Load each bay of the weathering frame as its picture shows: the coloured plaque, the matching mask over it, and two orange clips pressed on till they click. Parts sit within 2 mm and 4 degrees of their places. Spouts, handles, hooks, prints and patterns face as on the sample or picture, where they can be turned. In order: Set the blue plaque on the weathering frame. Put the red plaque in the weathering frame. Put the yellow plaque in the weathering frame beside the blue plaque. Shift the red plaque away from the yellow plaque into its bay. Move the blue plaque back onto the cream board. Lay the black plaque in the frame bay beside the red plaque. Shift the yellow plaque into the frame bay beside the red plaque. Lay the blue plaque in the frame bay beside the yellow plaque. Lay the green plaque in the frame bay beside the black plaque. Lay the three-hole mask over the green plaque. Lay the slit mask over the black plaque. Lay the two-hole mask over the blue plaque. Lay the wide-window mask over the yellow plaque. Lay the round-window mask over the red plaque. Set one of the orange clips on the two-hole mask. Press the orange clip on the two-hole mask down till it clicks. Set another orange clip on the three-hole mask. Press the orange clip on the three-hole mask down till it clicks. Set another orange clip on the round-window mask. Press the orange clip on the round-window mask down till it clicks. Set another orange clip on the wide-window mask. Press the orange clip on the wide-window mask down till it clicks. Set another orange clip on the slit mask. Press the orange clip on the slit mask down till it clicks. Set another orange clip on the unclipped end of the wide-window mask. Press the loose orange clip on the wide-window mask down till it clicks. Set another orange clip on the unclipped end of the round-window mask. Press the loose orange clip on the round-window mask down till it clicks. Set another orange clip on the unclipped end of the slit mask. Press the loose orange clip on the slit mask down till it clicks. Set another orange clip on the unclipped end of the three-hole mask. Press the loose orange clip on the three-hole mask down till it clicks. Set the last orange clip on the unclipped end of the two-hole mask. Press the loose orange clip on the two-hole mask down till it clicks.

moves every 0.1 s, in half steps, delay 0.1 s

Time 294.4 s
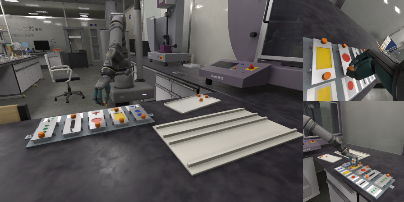C521 R446563409497600495454494412011t513527604i518551605m503550604e453474501

R477522489
hold
R498508499
hold
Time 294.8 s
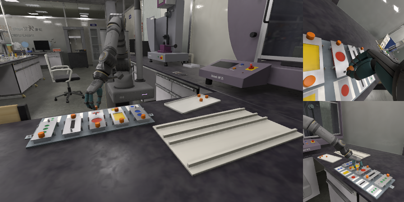C521 R440566406497600494453493412011t513527604i518551605m503550604e453475497

hold
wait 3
R502500500
hold
hold
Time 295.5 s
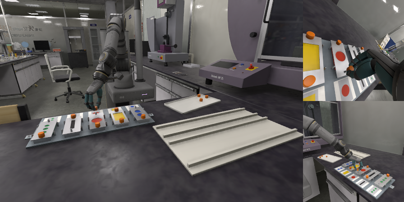C521 R440566406497600493452493412011t513527604i518551605m503550604e454475497

hold
R498506500497500497500
R498512500492500492500
R499516502
R500516502
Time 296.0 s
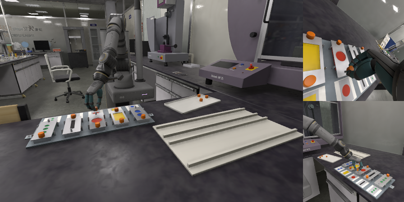C521 R440567406498600492452492412011t513527604i518551605m503550604e454475497

R500518500
R500520500
Rm501499500
R500510500
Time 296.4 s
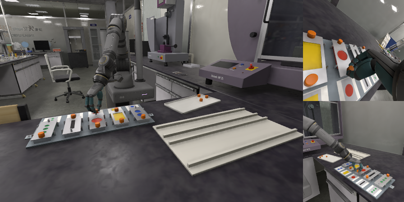C521 R440570407500599490452491413011t513527604i518551605m503550604e455476496

hold
hold
hold
hold
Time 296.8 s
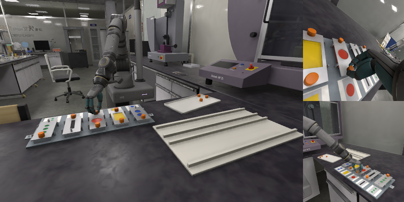C521 R440571407500599490452491413011t512528604i518551605m504550605e455476495

Rt501504499i499496499m500499500
Rt501500500i500499500m500499500
Rt500499500i500501500m500501500
Rt500498500i500502500m500502500
Rt500498500i500502500m500503500
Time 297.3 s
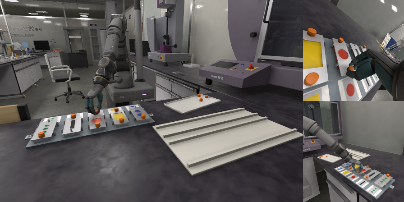C521 R440571407500599490452491413013t512527604i518553606m504551605e455476495

Rt500497500i500503500m500503500
Rt500495500i500505500m500506500
hold
Rt501497500i500502499
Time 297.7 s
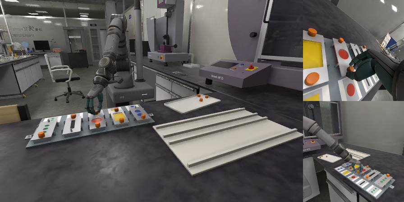C521 R441571407500599490452491413019t512524604i518556606m504555605e455476495

hold
R500490498
R500476498
R506470507502500501500
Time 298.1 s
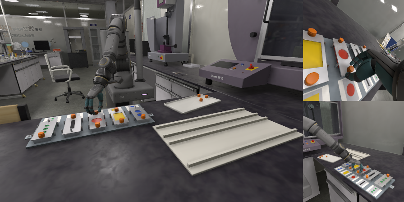C521 R440571407500599490452491413025t513521604i518558605m504558605e455476495

R516478523508500506500
R519492528508500508500
R515502521
R508510508505500503500
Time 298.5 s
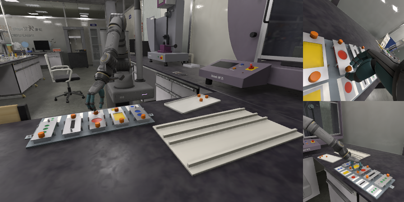C521 R442567409498600492452492412025t513521604i518558605m504558605e454475499

R502516501
R500520500
R500522500
R500524500i499501501m499500501
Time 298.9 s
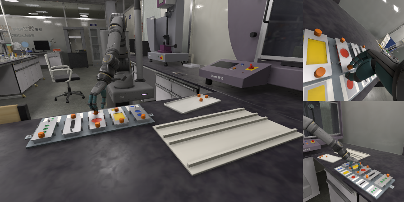C521 R443568410497600494452493412024t513521604i518558605m504558604e455475499

R500526500
R500516500
R499500502m500501502
R494494493
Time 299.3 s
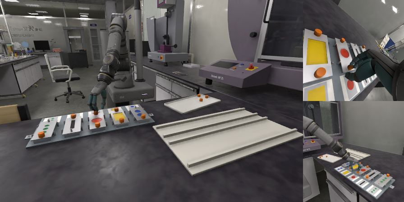C521 R443569410496600492452492412024t513521604i517557605m503557604e455475498

R485494479i500502501m500501502
R481496472
R484502477i500499500m500501500
R491510488m500500499
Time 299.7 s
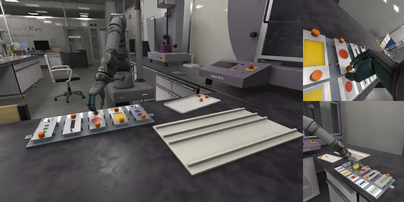C521 R442568408497600494453493412026t513521604i517559606m503558606e454476497

R497520495
R500522498
hold
hold
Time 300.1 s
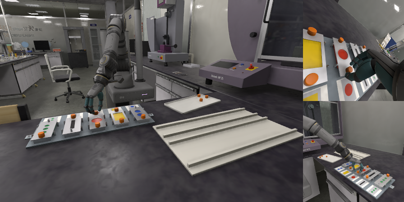C521 R440570406497600494452494412025t513521604i517558606m503558605e454477495

hold
hold
Rt500502500i500496500m500497500
Rt500504500i500494500m500495500
Rt500504500i500494500m500495500
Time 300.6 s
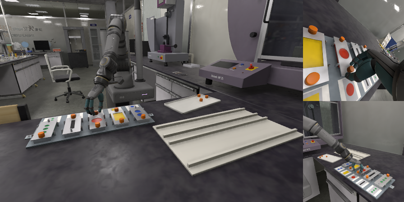C521 R441571406497600494452494412024t513521604i517557606m503558605e455477494

Rt500504500i500494500m500495500
Rt500504500i500498499m500495500
hold
Rt500504500i500499499m500499499
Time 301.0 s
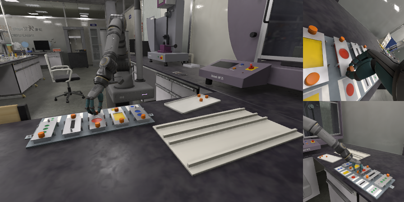C521 R440571406497600494452493412013t513526604i517552606m503552606e455477494

Rt500503499i500495499m500498499
R500500500t500508497i500491498m501496498
Rt501514495i500487496m501494498
hold
R500496500t500511497i499490497
R500494500t500509497i499491497m500495498
Rt500511497i499490497
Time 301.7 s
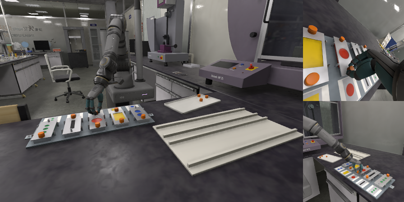C521 R440572406497600494452494412010t514528604i519550605m504551605e455477494

R500494500t501513496i499489496m500494498
Rt501514495
hold
Rm500494497
hold
Rt501510497i499492497m500496498
Rt500503499i500497499m500499499
Rt500499500i500501500m500501500
Rt500499500i500501500m500501500
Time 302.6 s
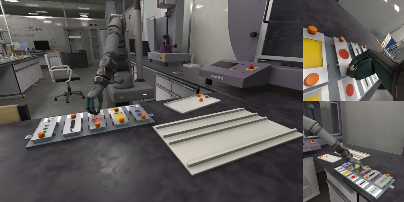C521 R440571406497600494452494412011t513527604i518550606m503551606e454477494

Rt500499500i500502500m500502500
Rt500498500i500502500m500502500
Rt500494500i500507500m501506500
Rt500493500m500507500
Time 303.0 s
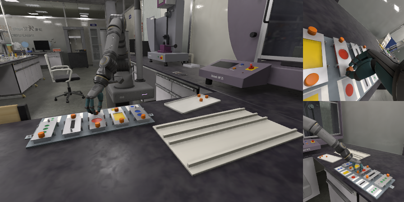C521 R440571406497600494452493412016t513525604i519553606m503553606e454477495

Rt500496500
Ri499502499
hold
hold
R502496500
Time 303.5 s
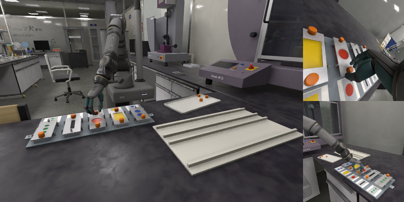C521 R440571406497600494452493412027t513520604i518559605m503560606e454477495

R511474504
R525452510500498500500m500499499
R561448524500494500500
R596458539500492500500
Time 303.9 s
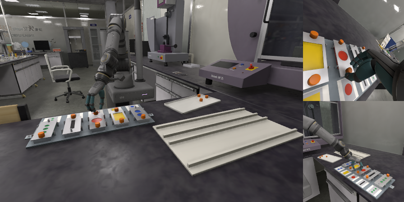C521 R443566407497600494453493412027t513520604i518559605m503559605e454476497

R625476550500490500500
R637488556500490500500
R641496557500488500500
R641498557500488500500
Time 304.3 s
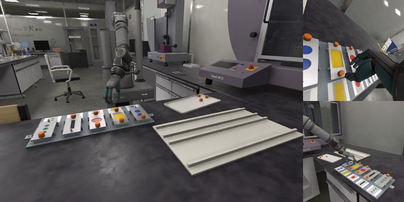C521 R462562415497600494457493410027t513520604i518559605m503559605e456473504

R641498557500488500500
R642500559500488500500
R643500558502488500500
R643500558502488500500
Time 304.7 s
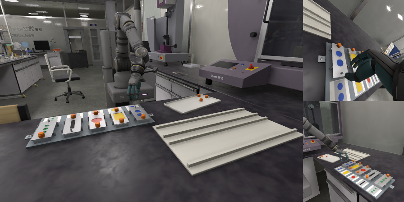C521 R484562424497600493463493407027t513520604i518559605m503559605e459472508

R643500556502490500500
R643500556500490500500
R641500557500488500500
R642500559500488500500
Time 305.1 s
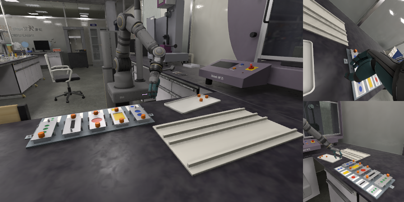C521 R507562433497600493469493405027t513520604i518559605m503559605e464474506

R642500559500488498500
R642500559500488498500e564528485
R643500558501488498500
R643500558502488500500
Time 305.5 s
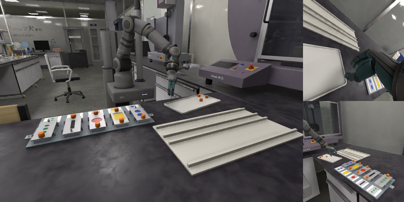C521 R529562442498600493475493403027t513520604i518559605m503559605e473477503

R641500557500488500500
R641502557500488500500
R637508556500488498500
R630518553500490498500
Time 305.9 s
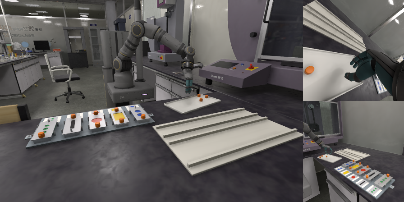C521 R552562451498600493481493402027t513520604i518559605m503559605e485484500

R600530542500492498500
R569538529
R536538514
R515530505
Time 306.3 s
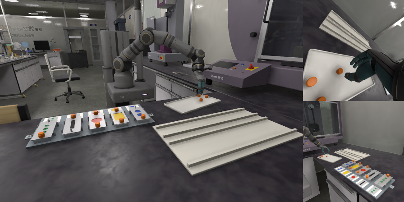C521 R568567458499600493485493401027t513520604i518559605m503559605e496494500

R504518501
hold
hold
hold
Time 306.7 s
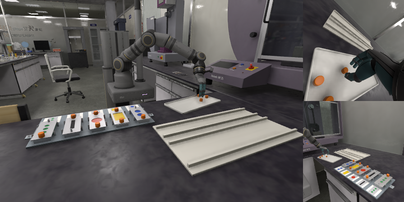C521 R569570458499600493485493401027t513520604i518559605m503559605e498496500

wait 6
R499514494
R500528492
R500534492
R501532494
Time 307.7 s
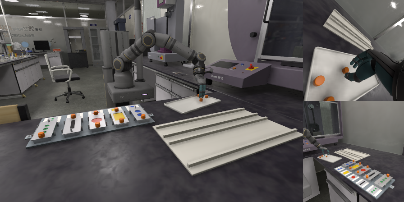C521 R569572458499600493485493401027t513520604i518559605m503559605e499497499

hold
hold
hold
hold
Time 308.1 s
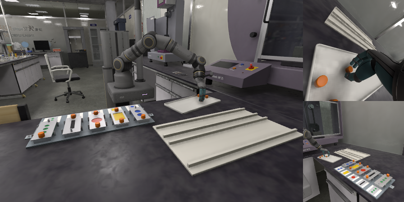C521 R569576457499600493485493401027t513520604i518559605m503559605e500499499

R498500500
hold
Rt499503500i500498500m500498500
Rt499505500i500493500m500492500
Ri500490500m500491500
Rt500504500i500496500m500496500
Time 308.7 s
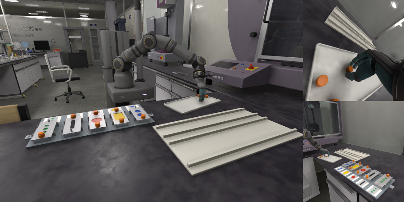C521 R569576457499600493485493401020t512523604i518555605m503555605e500499499

Rt500504500i500496500m500496500
Rt501502500i500499500m501500500
Rt501506498i500495498m500498499
Rt501511497i500491497m500497499
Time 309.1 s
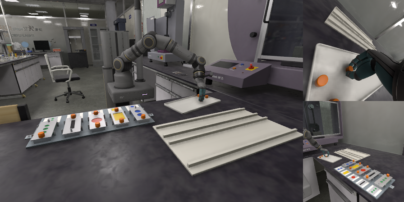C521 R569576457499600493485493401014t512525605i518552606m504550605e500499499

R500494498t501512496m500497499
R498470499t501512496i499490497m500497499
R492444494m500497499
R466426479500506500500t502511497i499489497
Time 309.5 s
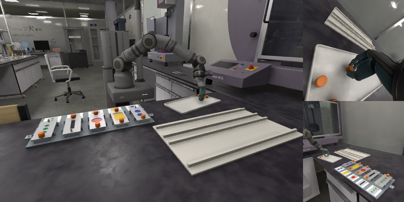C521 R569574457499600493485493401010t512528604i518551605m503549604e500499499

R435424460500510502500t503511497
R406440440500516502500t503507499i499492498m500499500
R387464430500518502500t503508498i499492497e436444497
R377482424500518500500t503510497m501498499e436450499
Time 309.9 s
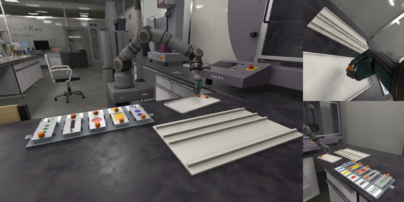C521 R560563451498600493480493402010t512526604i518551606m503548604e493491498

R373492423500518500500t503512496i499491496
R372496422500518500500i499490496
R372498422500518500500m500498499
R372500422500518500500
